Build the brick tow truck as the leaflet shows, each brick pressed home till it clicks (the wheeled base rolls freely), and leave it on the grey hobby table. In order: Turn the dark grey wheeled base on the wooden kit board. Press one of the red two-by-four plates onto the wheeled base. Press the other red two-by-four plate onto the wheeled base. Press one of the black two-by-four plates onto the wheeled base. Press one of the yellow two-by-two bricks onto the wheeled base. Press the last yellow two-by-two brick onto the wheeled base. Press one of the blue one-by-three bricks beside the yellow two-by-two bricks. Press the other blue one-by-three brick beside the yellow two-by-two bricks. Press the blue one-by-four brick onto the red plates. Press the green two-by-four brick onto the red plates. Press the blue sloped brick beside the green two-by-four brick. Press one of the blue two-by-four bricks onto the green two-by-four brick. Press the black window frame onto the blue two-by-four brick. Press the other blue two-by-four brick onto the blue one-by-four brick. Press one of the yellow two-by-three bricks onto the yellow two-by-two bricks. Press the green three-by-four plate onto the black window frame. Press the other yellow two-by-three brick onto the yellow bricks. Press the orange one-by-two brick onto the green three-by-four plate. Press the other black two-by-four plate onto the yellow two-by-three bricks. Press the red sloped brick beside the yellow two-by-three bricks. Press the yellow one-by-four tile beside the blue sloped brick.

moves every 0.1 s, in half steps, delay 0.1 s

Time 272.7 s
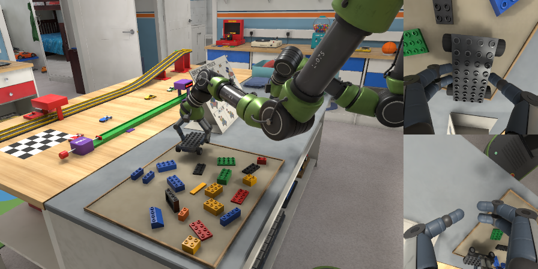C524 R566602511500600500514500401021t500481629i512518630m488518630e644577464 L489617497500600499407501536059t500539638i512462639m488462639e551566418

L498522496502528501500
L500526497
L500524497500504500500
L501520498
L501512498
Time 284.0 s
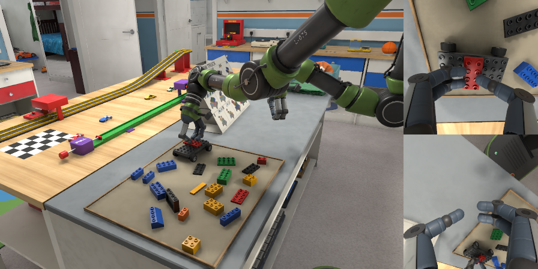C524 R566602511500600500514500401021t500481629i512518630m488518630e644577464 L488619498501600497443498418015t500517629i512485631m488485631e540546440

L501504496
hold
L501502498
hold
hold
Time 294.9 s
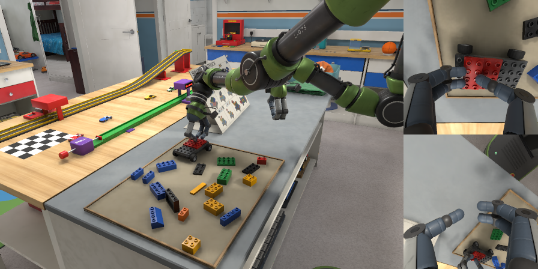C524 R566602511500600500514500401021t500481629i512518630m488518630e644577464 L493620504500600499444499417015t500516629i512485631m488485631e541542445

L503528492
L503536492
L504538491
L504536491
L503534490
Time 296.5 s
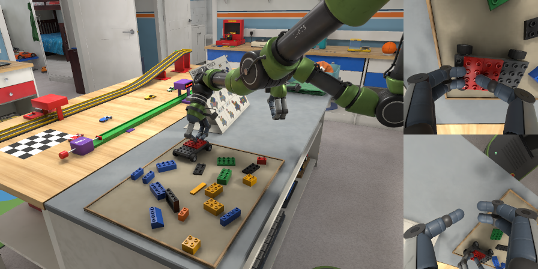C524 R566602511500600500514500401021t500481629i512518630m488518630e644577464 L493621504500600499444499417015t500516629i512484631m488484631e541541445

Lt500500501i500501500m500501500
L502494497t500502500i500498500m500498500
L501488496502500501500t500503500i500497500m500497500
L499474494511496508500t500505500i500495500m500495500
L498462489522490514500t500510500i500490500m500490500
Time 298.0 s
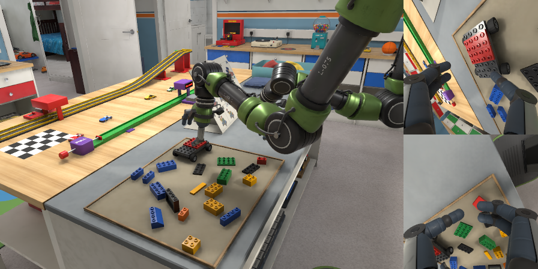C524 R550611484501600501553500415021t500481629i512518630m488518630e643577463 L487606491461579548536561429072t500545645i512456647m488456647e552569410

R437542392499452502500 L481478458548398441500
R449542411499464502500 L480476460537398435500
R464536438499478502500 L482476461528398431500
R481530465 L482476464514396428500
R494520485 L483478467506396426500
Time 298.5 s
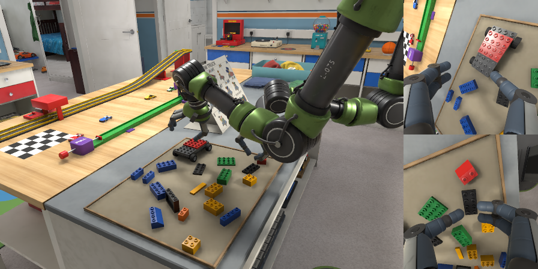C524 R539620465500600501574500433021t500481629i512518630m488518630e638576461 L482602483461582542589545495072t500545645i512456647m488456647e550571403

L483478467496394429500
R501504498 L481478465492392434500
L482476464489388439500
L481476463488384446500
L481476458487380455500
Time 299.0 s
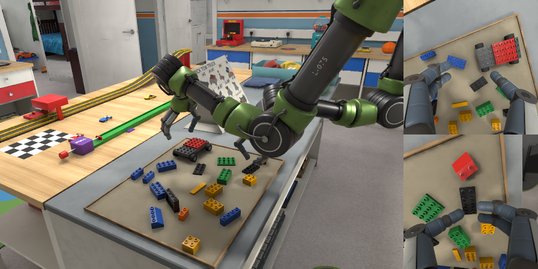C524 R539622464500600500575500434021t500481629i512518630m488518630e637576461 L478598475482597517578504563072t500545645i512456647m488456647e542568405

L478474456489378464500
L478472450491376473500
L478472450493380480500
L479472451495396486500
L483476459498420493500
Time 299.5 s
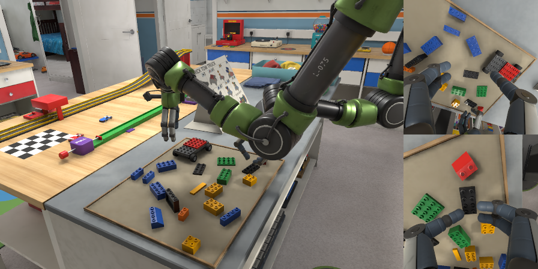C524 R539622464500600500575500434021t500481629i512518630m488518630e637576461 L474593465498600501504499600072t500545645i512456647m488456647e541568402

L491484473498452499500
hold
hold
hold
hold
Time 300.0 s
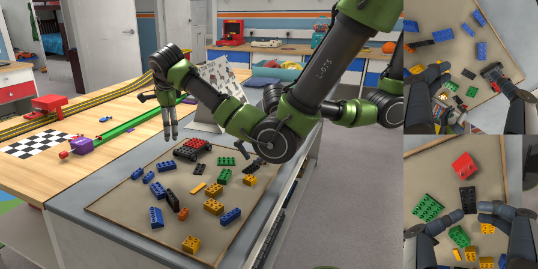C524 R539622464500600500575500434021t500481629i512518630m488518630e637576461 L472591461499600500476500597072t500545645i512456647m488456647e543569400

hold
hold
R503498502
R502500504
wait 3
R503512500
R503526500
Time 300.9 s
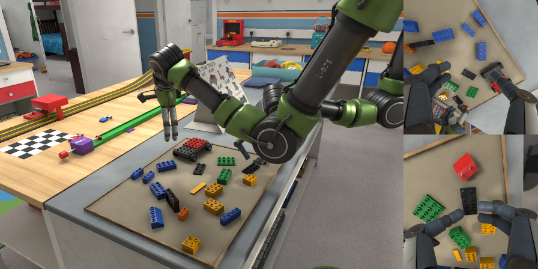C524 R538622465500600500575500434021t500481629i512518630m488518630e637576461 L472591461499600500476500597072t500545645i512456647m488456647e543569400

R504534501
R504534501
R503524500
R503516500
hold
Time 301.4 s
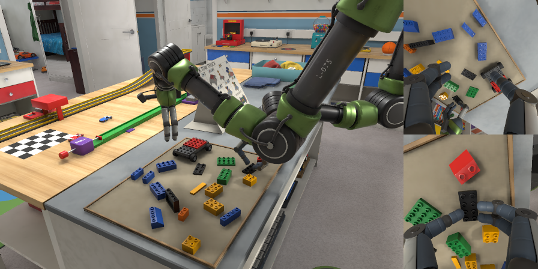C524 R539628465500600500575500434021t500481629i512518630m488518630e638576461 L472591461499600500476500597072t500545645i512456647m488456647e543569400

hold
hold
hold
Rt500505500i500495500m500495500
hold
Rt500505500
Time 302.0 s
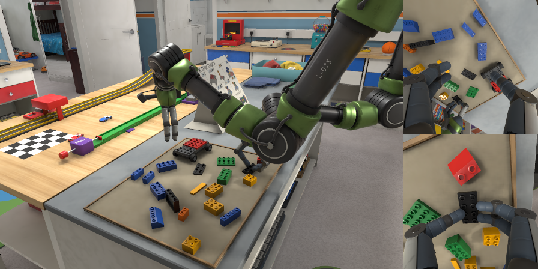C524 R539629465500600500575500434016t500483629i512516630m488516630e638576461 L472591461499600500476500597072t500545645i512456647m488456647e543569400

Rt500501500i500500501m500500501
Rt500502498i500499499m500499499
Rt500503498i500498499m500499499
R503498500
R503492500m500498499 L503496500
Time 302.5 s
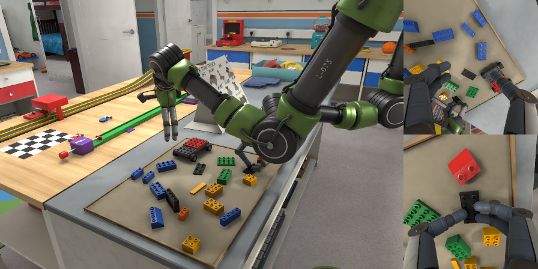C524 R539628465500600500575500434010t500486628i512514630m488514630e638576461 L472591461499600500476500597072t500545645i512456647m488456647e543569400

R500478503500502500500t500502500i500499500m500498500
R496462505500506500500t500503501i500496501m500496501
R495464506
R498476503t500503501i500496501m500496501
R500490500500502500500t500504501i500495500m500495500
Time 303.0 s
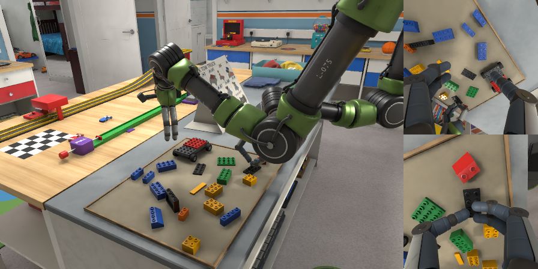C524 R538624466500600500573500432003t500490629i512510631m488510630e637576461 L472590461499600500476500597072t500545645i512456647m488456647e543569401

Rt500504501i500495500m500495500
R503498500t500501499i500499499m500499499
Rt500503498i500497499m500498499
Rt500504498i500497499m500497499
Ri500497499
Rt500502499
Rt500501500i500499500m500499500
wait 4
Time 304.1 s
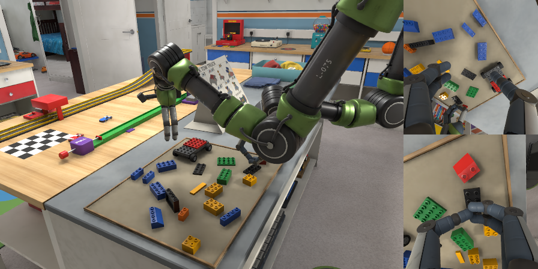C524 R538623466500600500573500431000t500495629i512505631m488505630e637576461 L472590461499600500476500597072t500545645i512456647m488456647e543569401

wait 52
R506488492500496500500t500500499i500500499m500500499 L503486500
R512482487500492500500t500495500i500505500m500505500 L501474498
R512486487500492500500t500488500i500511500m500511500 L491470488500498500500
R509496492500494500500t500487501i500513501m500513501 L481478475500496500500
Ri500509500 L461510455500488500500
Ri500505500m500505500 L446542439500482500500
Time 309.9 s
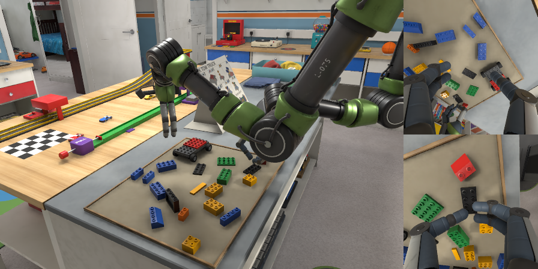C524 R539621464500600500575500434011t500485629i512514631m488514630e638576461 L471587460499600500476500597072t500545645i512456647m488456647e541568401

R503502500t500498500 L436568426500476500500
L435576423500476500500
L444568432500478500500
L457554447500484500500
L474534468
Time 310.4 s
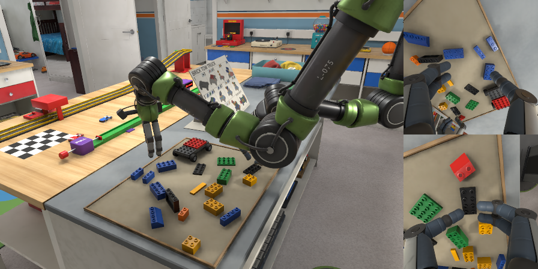C524 R540622464500600500576500434021t500480630i512518631m488518630e638577461 L458598446500600500462500593072t500545645i512456647m488456647e540569396

R502498501
hold
hold
hold
R502514501500502500500
R502528501500504500500
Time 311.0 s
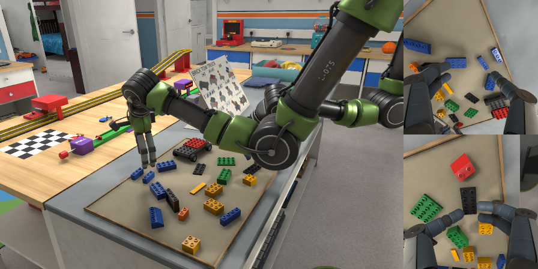C524 R540622464500600500576500434021t500480630i512518631m488518630e638576461 L455603442500600500458500591072t500545645i512456647m488456647e539569394

R503538502
R503534502
R504526501
R503516500
hold
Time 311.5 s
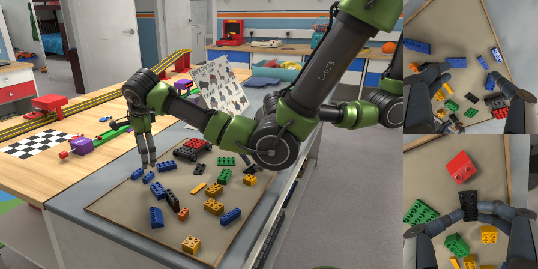C524 R540628464500600500574500433021t500480630i512518631m488518630e638577461 L455603442500600500458500591072t500545645i512456647m488456647e539569394

hold
hold
hold
Rt500505500i500495500m500495500
hold
Rt500505500i500495500m500495500
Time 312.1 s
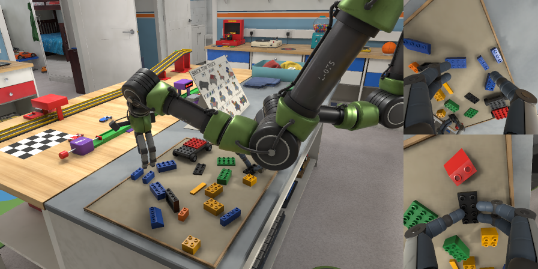C524 R540629464500600500574500433017t500483630i512516631m488516631e639577461 L455603442500600500458500591072t500545645i512456647m488456647e539569394

Rt500501500i500499500m500499500
Rt500503498i500498499m500498499
Rt500504497i500497498m500497498
R502496501
R502490501t500505497
R500476503500502503500
R496460505500508503500t500505498
R488452516499530504500
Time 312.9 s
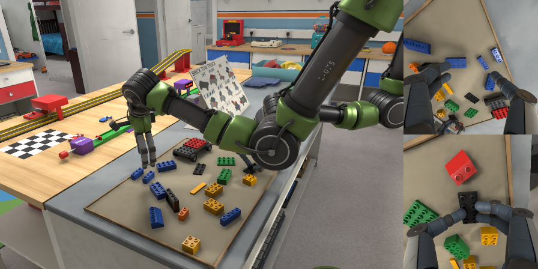C524 R539627464500600500574500433015t500484630i512515631m488515631e639577461 L455603442500600500458500591072t500545645i512456647m488456647e539569394

R473452532498566506500
R463462545497598510500
R458472551496616515500
R461482548494622521500
R465486546491622526500
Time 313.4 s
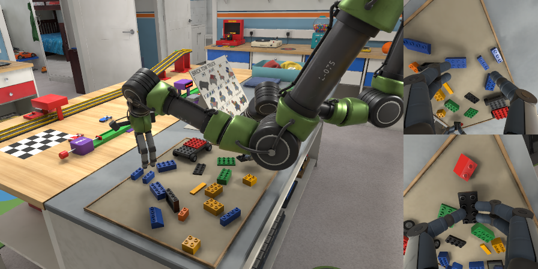C524 R534619470495600499537501407014t500484630i512515631m488515631e629575461 L455603442500600500458500591072t500545645i512456647m488456647e539569394

R469490544489620532500
R471490541485618536500
R473492539480616540500
R475494536475614543500
R475494536469612547500
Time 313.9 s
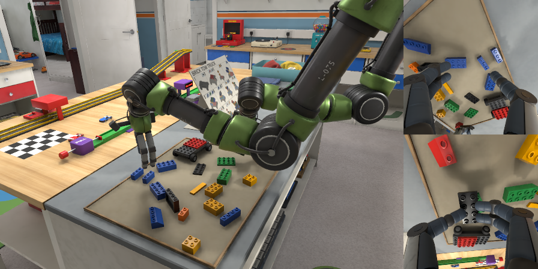C524 R527617479474596503456491410014t500484630i512515631m488515631e620573462 L455603442500600500458500591072t500545645i512456647m488456647e539569394

R476494535464608548500
R477494537458608546500
R475494536450608540500
R474494538443608532500
R472492537439606524500
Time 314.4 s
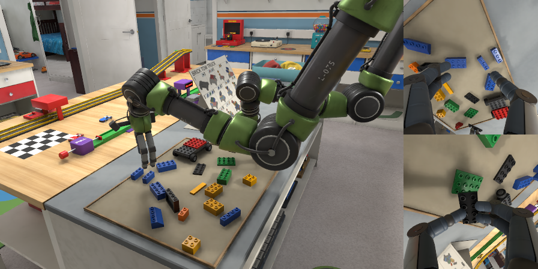C524 R521616486449585510416453471014t500484630i512515631m488515631e619573466 L455603442500600500458500591072t500545645i512456647m488456647e540569394

R471492538436606514500 L512502511499502502500
R469492537436606504500 L529508532497504500500
R468490539436606492500 L551516559497510500500
R469490537439606481500 L571524584496516499500
R468490539441606472500 L585528600494522498500
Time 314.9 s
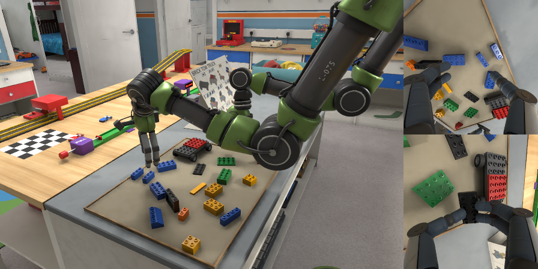C524 R514615494449585513431451554014t500484630i512515631m488515631e613570472 L458604446500600499460501592072t500545645i512456647m488456647e541570395

R467490537447608467500 L592532607492526497500
R464490541451610465500 L595534610492526497500
R463490542459612464500 L595538610494526498500
R460492545464616468500 L583536593496520499500
R457492550472618471500 L560534566498514499500
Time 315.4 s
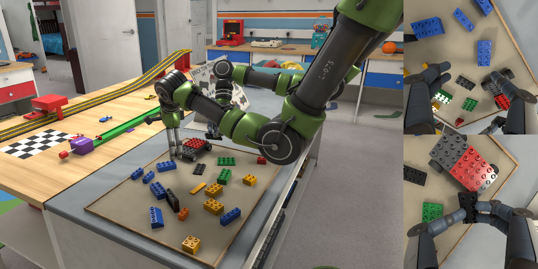C524 R507614502478597507487490599014t500484630i512515631m488515631e597560483 L476611467501600494476506597072t500545645i512456647m488456647e547570401

R458498549478608476500 L535528537
R462502544486586482500 L516526515
R474510531492556487500 L505522504
R485512519498530493500 L503520500
R497512508 L501514498
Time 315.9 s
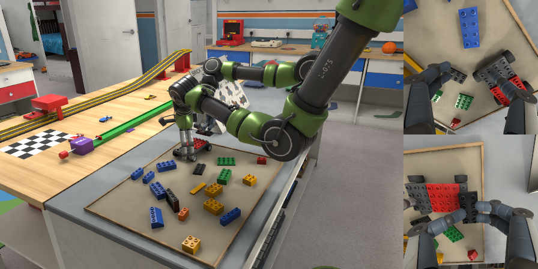C524 R499614511498600500553501585014t500484630i512515631m488515631e588550490 L483617476501600493482507598072t500545645i512456647m488456647e549570404

hold
hold
hold
hold
R496510495
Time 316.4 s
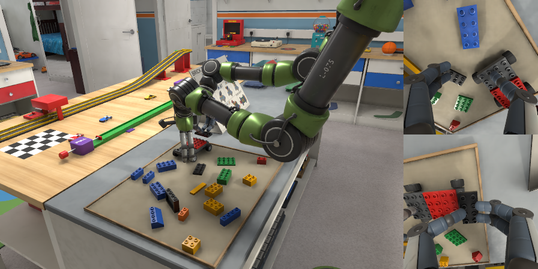C524 R498616512499600500557500582014t500484630i512515631m488515631e587549490 L483618476501600494482506598072t500545645i512456647m488456647e549570403

R493518492500498500500
R492520491
R495514494
R498508496 Lt500501501
hold
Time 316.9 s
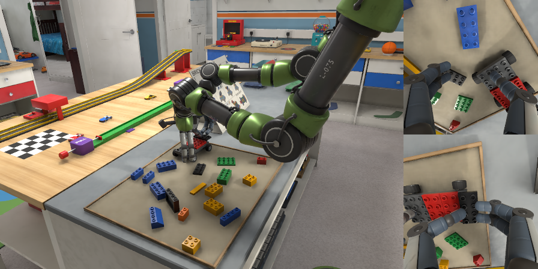C524 R497619511499600500556500583014t500484630i512515631m488515631e585547491 L483618476501600494482506598071t500544645i512456647m488456647e549570403

R501504498
R501504498 Lt500502500
hold
hold
hold
